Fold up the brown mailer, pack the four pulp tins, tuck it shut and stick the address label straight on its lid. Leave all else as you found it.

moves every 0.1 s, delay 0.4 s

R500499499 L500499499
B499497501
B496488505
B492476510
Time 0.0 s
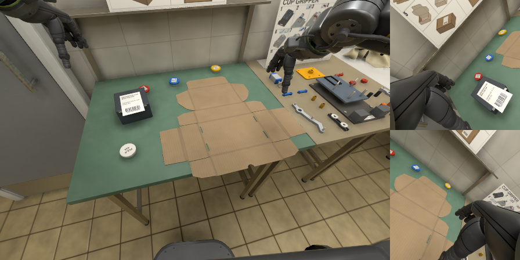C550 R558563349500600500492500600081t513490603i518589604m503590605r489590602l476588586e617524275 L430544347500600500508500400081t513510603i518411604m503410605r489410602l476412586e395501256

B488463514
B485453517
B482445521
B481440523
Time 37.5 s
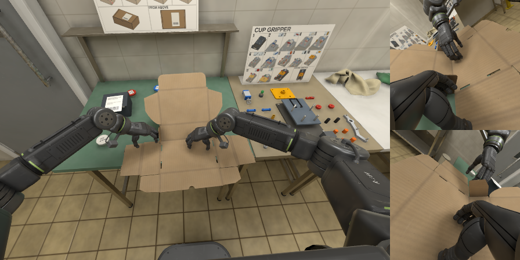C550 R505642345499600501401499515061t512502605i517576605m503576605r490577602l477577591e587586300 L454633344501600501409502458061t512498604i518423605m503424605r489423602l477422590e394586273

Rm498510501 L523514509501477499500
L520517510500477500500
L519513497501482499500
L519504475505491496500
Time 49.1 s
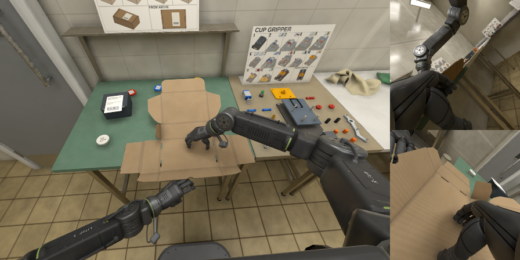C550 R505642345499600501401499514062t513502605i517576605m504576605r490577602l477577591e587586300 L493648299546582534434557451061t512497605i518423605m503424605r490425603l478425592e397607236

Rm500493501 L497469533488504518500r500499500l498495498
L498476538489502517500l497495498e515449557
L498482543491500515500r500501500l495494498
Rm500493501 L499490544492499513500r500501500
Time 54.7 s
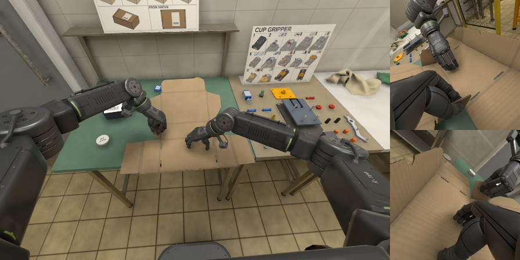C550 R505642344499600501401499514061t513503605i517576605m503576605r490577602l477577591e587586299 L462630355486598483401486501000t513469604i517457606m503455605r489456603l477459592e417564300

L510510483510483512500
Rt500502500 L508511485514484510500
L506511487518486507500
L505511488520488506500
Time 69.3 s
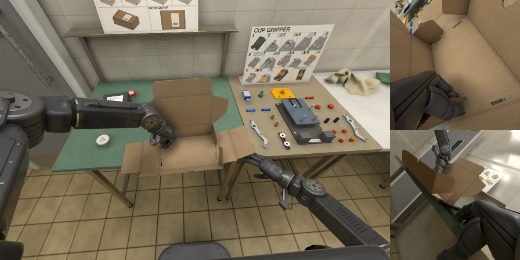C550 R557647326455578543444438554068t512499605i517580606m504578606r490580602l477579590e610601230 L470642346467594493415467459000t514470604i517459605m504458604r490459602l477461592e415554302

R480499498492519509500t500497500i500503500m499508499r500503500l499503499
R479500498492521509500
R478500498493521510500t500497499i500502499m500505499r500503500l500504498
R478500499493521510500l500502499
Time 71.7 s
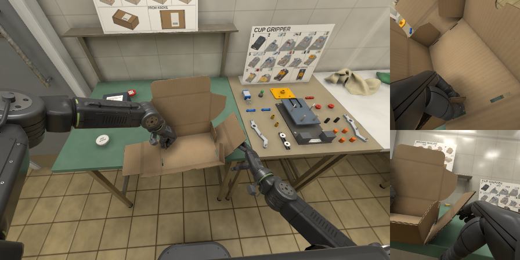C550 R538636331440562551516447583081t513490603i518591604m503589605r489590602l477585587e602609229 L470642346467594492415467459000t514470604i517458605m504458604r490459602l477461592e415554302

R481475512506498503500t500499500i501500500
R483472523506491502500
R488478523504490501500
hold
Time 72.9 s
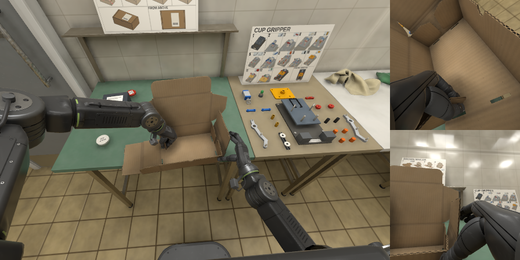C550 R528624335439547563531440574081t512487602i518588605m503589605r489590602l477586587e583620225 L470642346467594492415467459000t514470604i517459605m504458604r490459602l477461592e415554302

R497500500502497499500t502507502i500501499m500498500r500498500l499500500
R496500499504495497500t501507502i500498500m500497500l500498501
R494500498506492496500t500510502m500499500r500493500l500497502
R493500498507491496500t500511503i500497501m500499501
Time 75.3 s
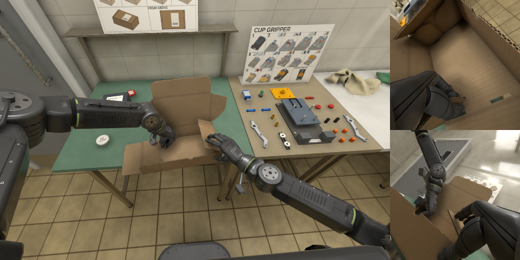C550 R517626331444569547456428554069t513503606i516582606m503586605r489582602l477582589e610601254 L470642346467594493415467459000t514470604i517459605m504458604r490459602l477461592e415554302

R506503502494485484500t499502500i501497500m500498500r500498500e500440543
R508501502494484485500t499502500l500499500e495438541
R508501504495483486500t499503500e490438539
R507500507495482486500t499504500i500496501m500498500
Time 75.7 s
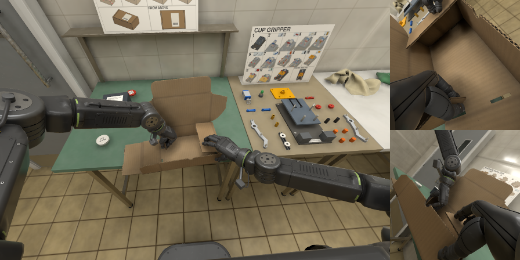C550 R517629331457583535438444555067t513504606i517582606m503584605r489581602l477581589e615584273 L470642346467594492415467459000t514470604i517459605m504458604r490459602l477461592e415554302

R505500510496480487500t499505500i500495501r500499500l499500500
R504499514496478488500t498506499i500494501m500497500l500499501
R501499516496477489500t498507499i500493500r500498500
R498499519496477489500m500497500l500498501e474475527
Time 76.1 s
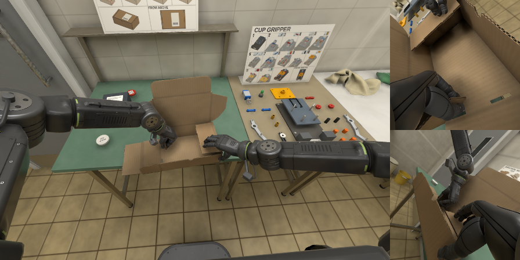C550 R519629331465590524422457546065t515506606i517582606m503583605r489579602l477579590e614566285 L470642346467594492415467459000t514470604i517459605m504458604r490459602l477461592e415554302

R495499521496477489500t496508499i500494500m500496500r500496500l500497501e472483526
R493499522497477488500t495510499i501494500m500496500l500497501e471490525
R492500523497477488500t495506499i501496500r500498500e468494525
R491500522498477487500t494498499i501501499l499500500e468500524
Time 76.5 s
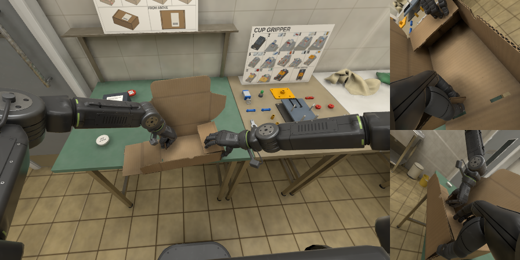C550 R521629334471595513409469528058t518508605i517578606m503581605r489578602l477579590e608553294 L470642346467594493415467459000t514470604i517458605m504458604r490459602l477461592e415554302

R490500520498477487500t494502500m501499500r500497500l500498501e468503522
R490501517499478487500t495509500i500499500m501498500e470506520
R492504513502483488500t496522498i500492500m501495500e476506515
R494506509506489489500t497535494i500485500m501492500e484505510
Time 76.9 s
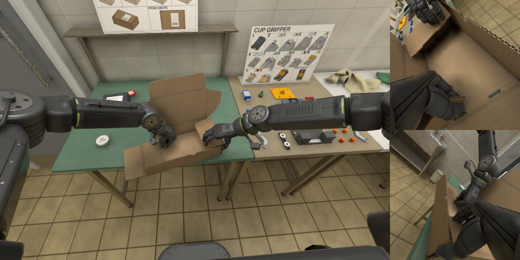C550 R521629340480598504402480506057t519506605i517573606m503578605r489575602l477576591e600549301 L470642347467594493415467459000t514470604i517459605m504459604r490459602l477461592e415554302

R494509506510495490500t499548485i500478497m501487499e492503505
R495512505512498492500t499545481i500475495m500483498r500499500l500498500e496500503
R496513504514500493500t497528487m500485497r500496500l500495500e497499502
R496513504514501494500t496512495i500488497m500491499l499497500e496495502
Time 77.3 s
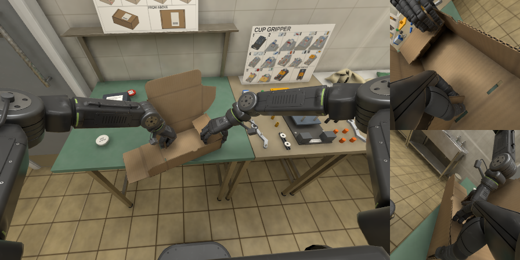C550 R520629345493600501401493485055t519506604i517571605m503577605r489572602l477574592e592550307 L470641347467594493415467459000t515471604i517459605m504459604r490459602l477461592e415554301

R497513503515501495500t495501501i500495499m500498500r500496500e497497502
R497514504516501496500t491487506i500502501m500502502r500495500l500496500e498497501
R499516505516501497500t489477508i501508502m500504502r500494500l500494500e496496502
R500516505517500497500i501506503m500501502r500493500l500493500e494494503
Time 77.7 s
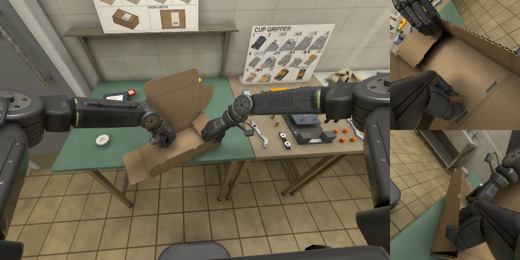C550 R520632347501599513401504483005t523540597i517555603m504559603r489570602l477570592e590550308 L470642347467594493415467459000t515471605i517459605m504459604r490459602l477461592e415554302

R501514505517500498500t485480506i501503502l500495500e494495503
R500510503517499500500t484493503m500501501r500498500l500500499e504504498
R499507502516498502500t489504500i500496499m500498500r500494500l500496500
R501507503515498503500t489508499l500494500
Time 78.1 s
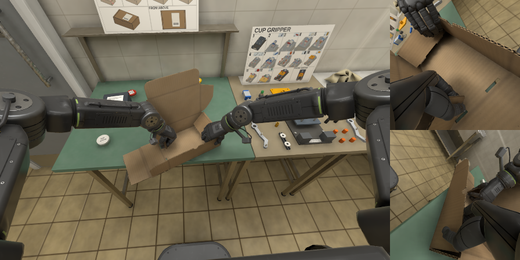C550 R521635348506596529401510487017t526530601i517559604m504560604r489564602l477566592e591548308 L470642347467594493415467459000t515471605i517459605m504459604r490459602l477461592e416554302

R503506503513496505500i501496499
R504505503511495506500m500498499
R505505502510493507500
R505504502509493507500
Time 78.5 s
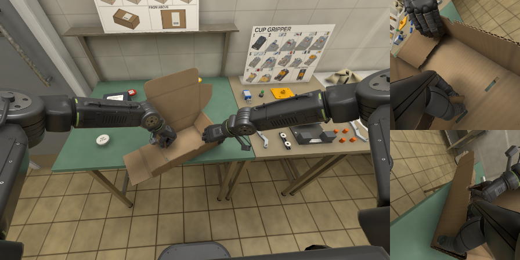C550 R521636349506590543401512490028t526519604i516559605m504561606r489558602l477562592e591547308 L470641347467594493415467459000t515471605i517459605m504459604r490459602l477461592e416554302

R505504502508492507500
R506504502508492506500
R506504502507492506500
R505505501507493506500
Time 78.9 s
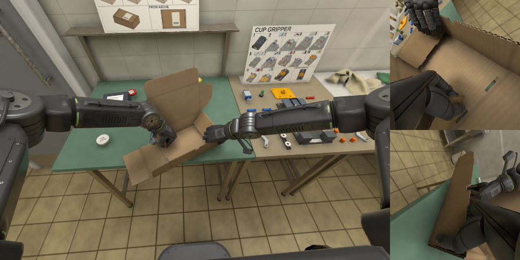C550 R521635350500586551401506490028t529520604i515560605m504561605r489555602l477557592e597552304 L470641347467594493415467459000t515471605i517459605m504459604r490459602l477461592e416554302

R505505501
hold
hold
hold
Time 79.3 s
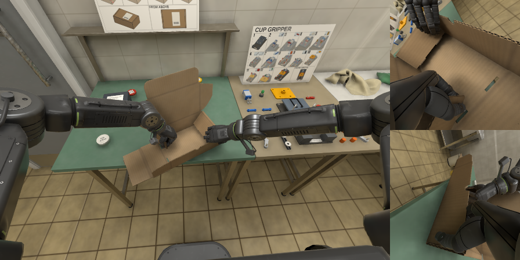C550 R522634350494584554401501487028t531521603i515562605m504561605r489555602l477557592e600553302 L471641347467594493415467459000t515471605i517459605m504459604r490459602l477461592e416554302

R503506501 L496508497
R502506499 L496505497
R501506490504500501500 L497505497
R501505480504505500500
R502504471504510500500 L498505498
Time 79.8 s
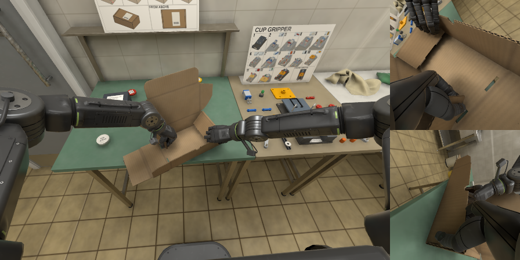C550 R522634350491583555401498486028t532522603i515563605m504562605r489555602l477557592e601554301 L471641347467594493415467459000t515471605i517459605m504459604r490459602l477461592e416554302

R502503466505513499500
R498503466505514499500
R495503466506515499500
R492503467505515499500
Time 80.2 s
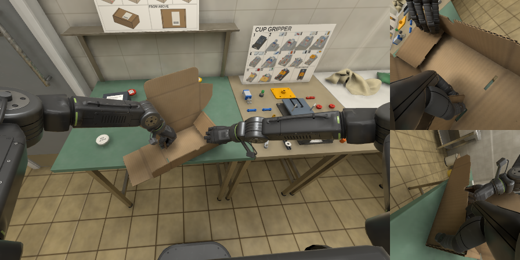C550 R522634346493584555400498491029t530519604i514560605m503560605r489555602l477557592e606563294 L470641345467594492415466460000t516470604i517457606m504459604r490459602l477461592e415553301

R491503469505514499500 L496507500
R492503477505510499500 L496510500t500486495i499510496m500503499
L496514500
L495514500t499485495m500502499
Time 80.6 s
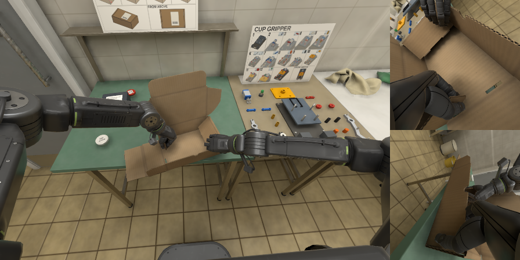C550 R522634338503583555400498507028t530519604i514560605m504560605r489555602l477557592e609573288 L470641345467594492415466460000t515469604i518457606m504458604r490459602l477461592e414553301

L494514499
hold
hold
hold
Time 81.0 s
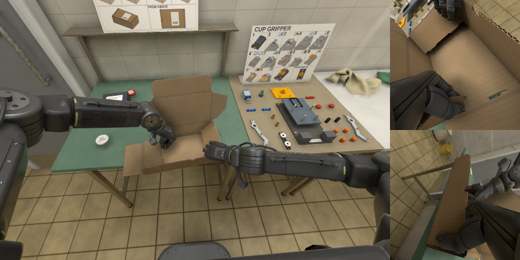C550 R520634331511583555403498523028t529520604i514560605m504560605r489555602l477557592e608581285 L470641346467594492415467460000t515470604i518458605m504458604r490459602l477461592e415554301

R498501501502498499500t486507499i502496500
R499499504500500500500t486503500i502498500m499500500r500504500l500503500
R501498504t485497500i502502500m500503500r500508500l500508500
R502497504m500502500
R502497502t484492500i502506500m500506500r500509500l500509500
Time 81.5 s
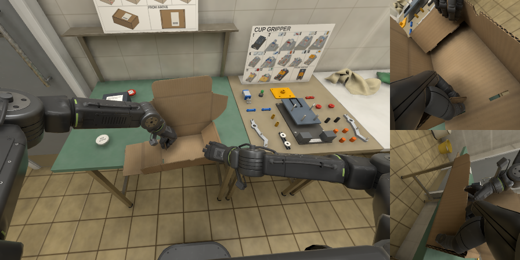C550 R520634331511583555403497524028t529519604i514560605m504560605r489555602l477557592e608581285 L470641346468594493414468460000t515470604i518459605m504458604r490459602l477461592e414554302

R502498502t484495500i502503500m500504500r500504500l500504500 L493513499
R503498501t483491499i503507500m500508500r500506500l500506500
R503498501t484494499i503503500m500505500r500503500l500503500
R502498500t486492499i504506500m500505500r500506500l500506499
